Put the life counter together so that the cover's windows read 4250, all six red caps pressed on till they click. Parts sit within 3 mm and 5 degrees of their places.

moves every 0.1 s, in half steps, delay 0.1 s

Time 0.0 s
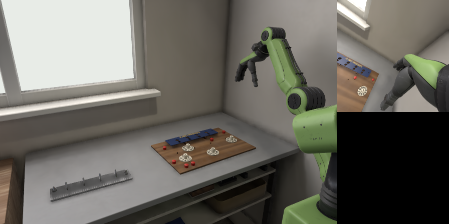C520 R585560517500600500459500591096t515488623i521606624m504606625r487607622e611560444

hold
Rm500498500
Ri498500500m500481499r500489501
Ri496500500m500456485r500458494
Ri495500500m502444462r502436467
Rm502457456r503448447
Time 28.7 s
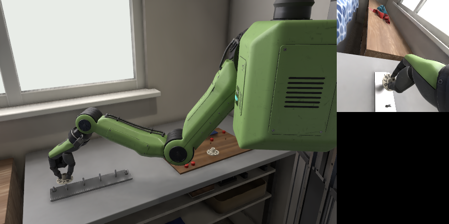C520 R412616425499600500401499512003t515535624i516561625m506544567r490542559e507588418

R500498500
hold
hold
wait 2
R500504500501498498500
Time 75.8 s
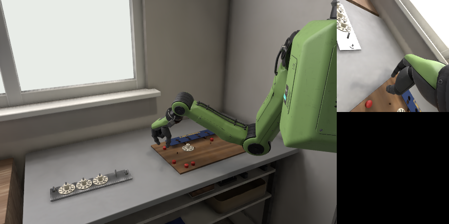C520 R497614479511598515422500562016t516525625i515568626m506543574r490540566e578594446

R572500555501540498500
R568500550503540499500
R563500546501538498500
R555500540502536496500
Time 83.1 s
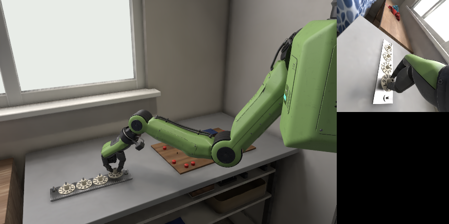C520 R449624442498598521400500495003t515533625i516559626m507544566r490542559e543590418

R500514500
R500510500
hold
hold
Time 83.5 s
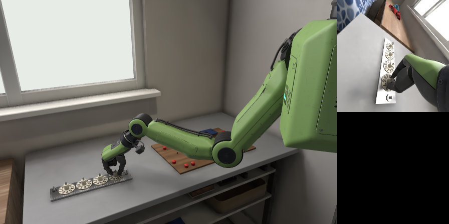C520 R450626442498598521400500495003t515533625i516559626m507544566r490542559e543590418

hold
Rt502512496i502489496
R499500502t503520493i503481492
R493500510500502500500t503524491i504478490m500501498r500500499
R490500519500506500500i504478491r500501498
R484498528500508500500i504480492m500501498
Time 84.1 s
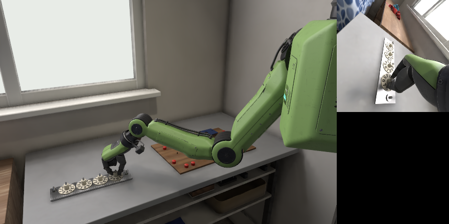C520 R449626443499598521400500495002t516534624i516557625m507544566r490542559e543590418

R481500529500508500500m500500498r500501498
R480498531500506500500t503515494i499487494
R481500529500506500500i494492496m500500499
R483498525500506500500t501491506i493508505m500499511r500497510
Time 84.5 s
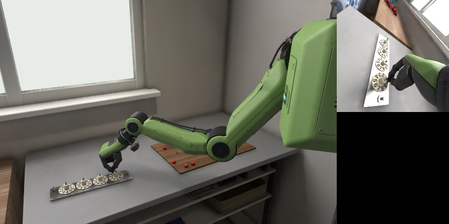C520 R445626450500598521400500501000t512550619i521545621m507545563r490543556e538586423

hold
Rt507494505i499505503
R501500498t508501501i500497499m500500502r500500502
Rt508500500i500498499m500500497r500500497
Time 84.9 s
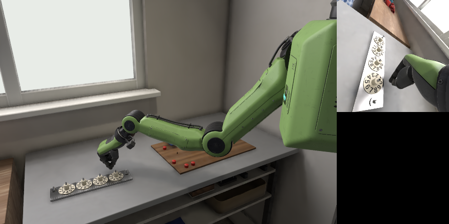C520 R443626452501598520400500503000t507547622i517548625m507543574r490540566e537585424

R500500500t507499500i501500500
Rt507498501m500500497r500500497
Rm500500497r500501498
Rt506498501r500501498
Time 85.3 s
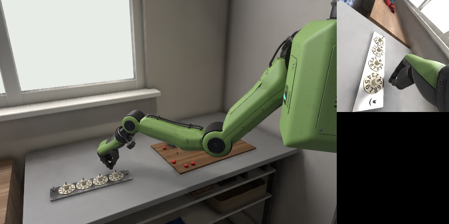C520 R443626452501598521400500503000t508547622i518546624m507543570r490540562e537585424

Ri500502501
Ri501502501
Rt505498501
Rt505497501i501502501
Rt504497501i500503501m500500501r500500501
Ri500503501m500500502
hold
Rt503497501r500500501
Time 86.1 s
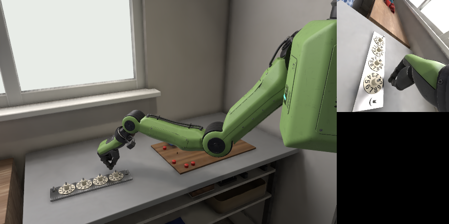C520 R444626452501598521400500503000t509546621i520547624m507543570r490541562e537585424

Ri501503501
hold
Ri501503501m500500499
Rt503498500i501503501r500500499
hold
Rm500500499
R503498499498500495500t502496502i500505502
R505498498495500487500t502488503i499513504m500500502r500500502
R510496491493500482500t502480502i499522503m500500505r500499504
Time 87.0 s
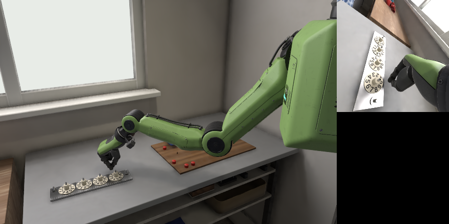C520 R444626452505598519400504503000t510542622i521551626m507543569r490541562e536583425

R519496486492500477500t502481501i498519501r500499504
R529494482493498480500i498514500
R535494480494498482500t502495501i498506499
R536498481497498488500
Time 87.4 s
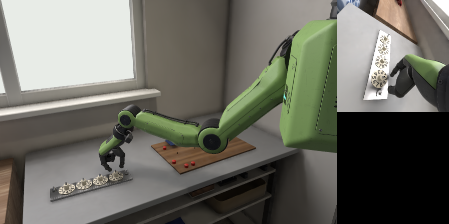C520 R450625448519597514402519502018t512524623i518570627m507543574r490540566e534582424

R528498486498498495500t502501501i498499499
R519500486499496497500
R510500487500496500500
R500500489500496500500
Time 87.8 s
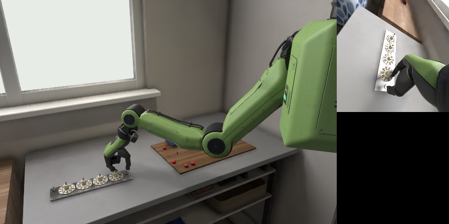C520 R455624446521597514402521499017t514524624i516570626m507544574r490540566e537585423

R494500493t501501500i499499499
R492500492500496500500i499498499
R492500492i499498499
R492500492500496500500
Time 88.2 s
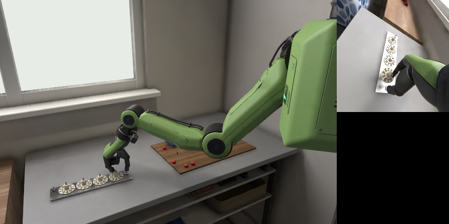C520 R453625444520597515402521497016t515525624i515569625m507544574r490540566e536584422

R494500493
R495500491500496500500i500498500
R496498490
R498498488500496500500
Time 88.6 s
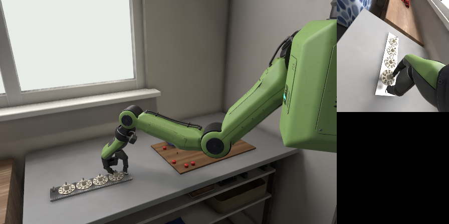C520 R452625443520597515402521495016t515525624i514570625m507544574r490540566e535584421

R502500490
R504500491500496500500i501497500
R503500493i501496499
R506500492
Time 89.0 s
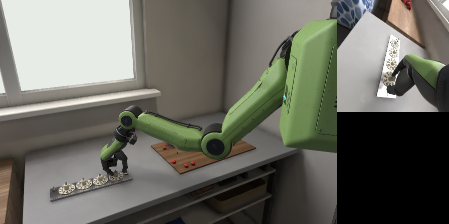C520 R452624441519597516402520492017t515525624i515570626m507544574r490540566e536584420

R508500492501498498500i501495499
R509500493
R509500495500498500500i500494499
R510502498i500494499
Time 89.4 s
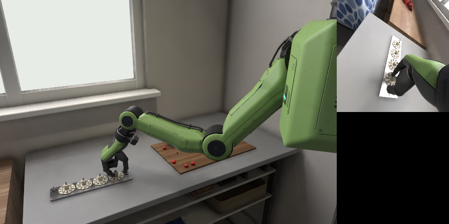C520 R454624440519597516403521491016t515525624i515569625m507544574r490540566e537585419

R511502500
R510502498499502502500i500494499
R508502492499504508500
R496502494500506515500i500498500
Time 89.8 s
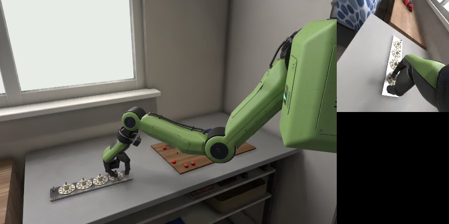C520 R455625438517597515402518492014t515525624i515564625m507544574r490540566e539587418

R483502499500510522500i500503501
R477504512500514522500i500504501
R479504524500518520500
R487504525500514515500
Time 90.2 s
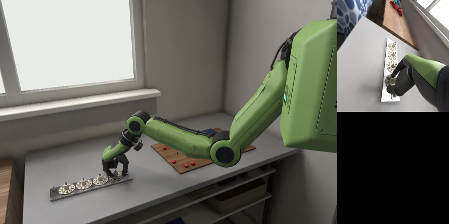C520 R451626441504599514400504501015t515525624i515567626m507544574r490540566e542589418

hold
R499500502
hold
hold
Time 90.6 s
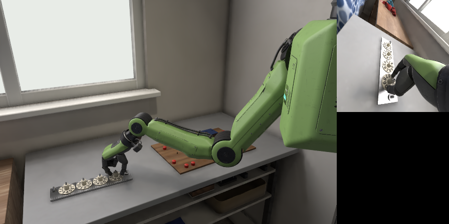C520 R450626442501599514400500504015t515525624i515568626m507544574r490540566e543590418

hold
R498500499506490501500
R499500497515480500500
R500500496519474502500
R502500496521474502500
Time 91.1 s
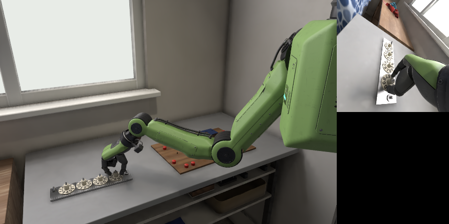C520 R450626442499598521400500494015t515525624i515568626m507544574r490540566e544590417

R502500496516478503500
R502502496513484501500
hold
R500500500502496501500
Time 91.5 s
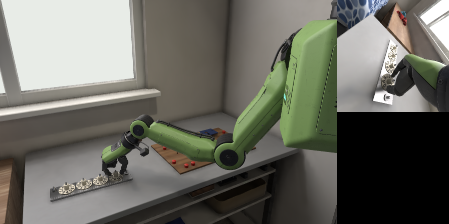C520 R450626442494595531402500480015t515525624i515568626m507544574r490540566e545591416

hold
R500500500500500500500
Rt500503501i500495500
Rt500504501
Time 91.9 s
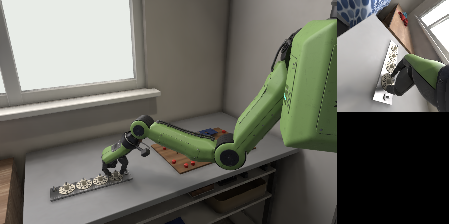C520 R450626442494595531402500480015t515526624i515567626m507544574r490540566e545591416

Rt500505500i500494500
Rt500506500i500494500
Rt500506500i500494500
Ri501494500
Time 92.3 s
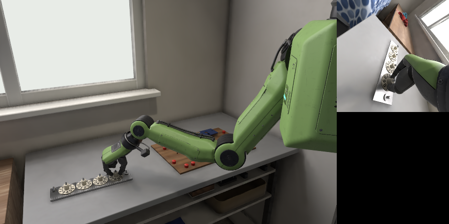C520 R450626442494595531402500480006t515531625i515560626m507544574r490540566e545591416

Rt500501499i500497499
Rt500505498i501494498m499500499r500500499
R500500500t500507498i501493498m500500497r500500497
R499500502492508499500
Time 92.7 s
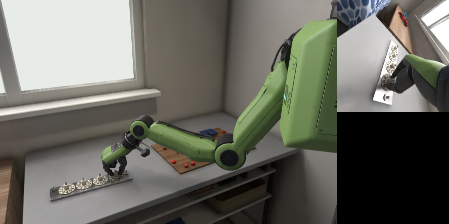C520 R450626442494595531402500480004t515532624i516558626m506544573r490540565e545591416

R499498502486518498500t501507498m500500497r500500497
R498498504479526498500m500500497r500500497
R498500504477530499500m500500497
R498500504477532499500
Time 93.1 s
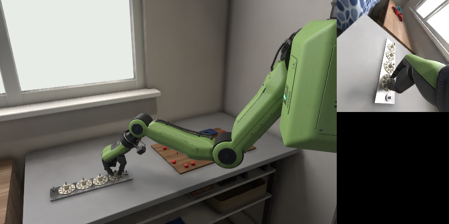C520 R450626442499598521400500494003t515533624i516558626m506544570r490540561e544590417

R500500504478532501500i501493498m500500497r500501498
R500500504478532501500
R500500504479532504500
R500500504479532504500
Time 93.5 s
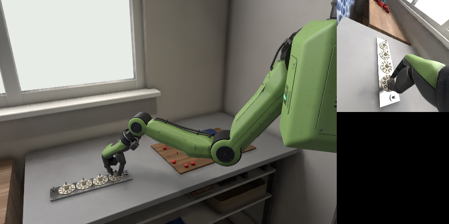C520 R450626442500600502402500520003t515532624i516558626m507544566r490541559e543589419

R503500503478532506500
R503500503480534507500
R503500503479532508500
R503500503480532511500
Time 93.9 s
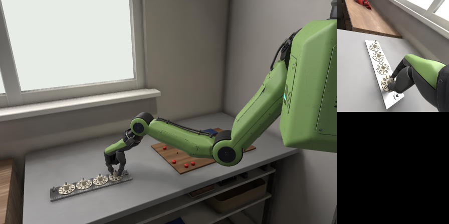C520 R450626442496599489409500541003t514532624i516558626m507544566r490541559e544590420

R503500503480532511500
R504502502479530513500
R504502502480530516500
R506502502480530516500
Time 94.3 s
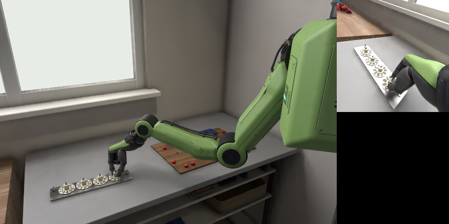C520 R450626443483596477420500560003t514533624i516558626m507544566r490541559e548592420

R506502502482526516500
R504502502486520513500
R502500501489514511500
R502500501495508507500t503506499r500501500
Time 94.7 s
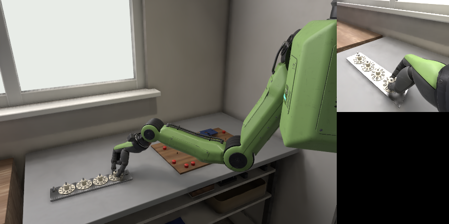C520 R450626443467589470433500574003t514533624i516558626m507544566r490541559e553595419

hold
hold
hold
hold
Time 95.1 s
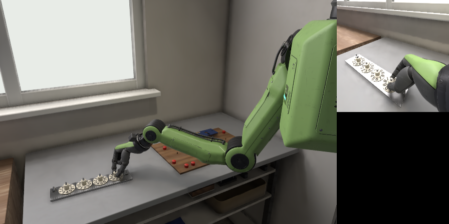C520 R450626443466589470434500575004t516532625i516558626m507544566r490542559e554595419

Rt500503499i500497499
Rt499500500i500499500
Rt500498500i500502500
Rt501497500i500503500
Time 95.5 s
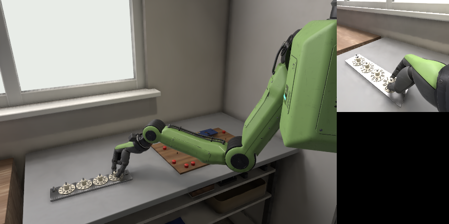C520 R450626443466589470434500575005t515531625i516559626m507544566r490542559e554595419

Rt501496500i500504500
Rt500493500i499509500m500500502r500499502
Rt499496500r500499504
Ri499506499m500500502r500499505
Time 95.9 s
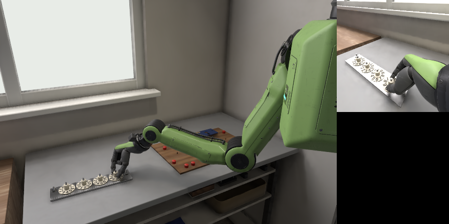C520 R450626443466589470434500575015t516525625i515567626m507544568r490541561e554595419

Ri500502499m500500502r500499505
Rm500500502
Rm500500502
Rm500500502r500500501
R498482499501498498500m500500502
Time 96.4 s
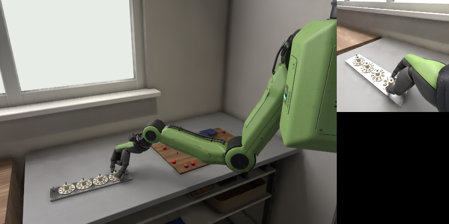C520 R450626443466589470434500575016t515525625i515569625m507544570r490540566e554595419

R498450499504494495500m500500502
R501434522508494491500m499500502
R506446557513498484500m499500502
R510468589517500481500m500500502
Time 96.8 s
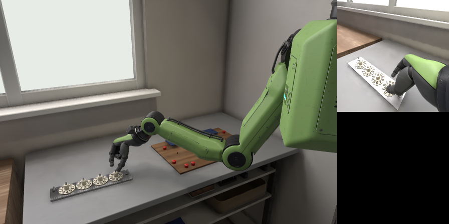C520 R451616446471592473432500573016t515525625i515569625m506544573r490540566e550592424

R512488605519502480500
R511498611519502480500m500500501
R511500611519500480500
R513502612519498480500
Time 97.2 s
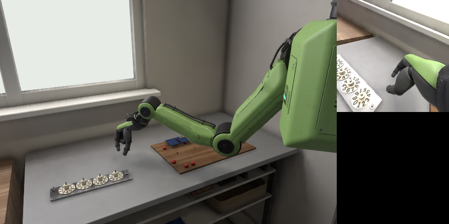C520 R453614468485598485432500574016t515525625i515569625m506543574r490540566e545586437

R514502610519496480500
R513502597516496483500
R510500574512496488500
R506500546507498494500
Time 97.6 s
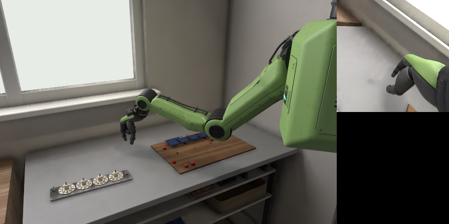C520 R456615488497600496430501572016t515525625i515569625m506543574r490540566e542580445

R505498519505498498500
hold
R502500501500500500500
R500500500
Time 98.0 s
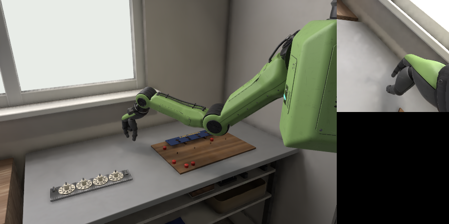C520 R457615494500600500429500571016t515525625i515569625m506543574r490540566e542578448

hold
B498500496
B491500483
B482500467
